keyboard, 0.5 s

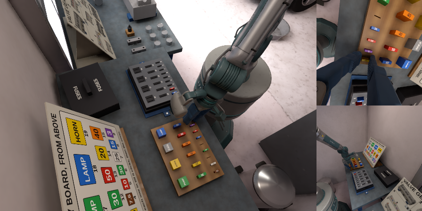R 155 629 289, -24 97 -10, -89 -26 -38, 21. Camera 1524, 6 88 48, 100 -7 0

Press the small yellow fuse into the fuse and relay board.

> x8
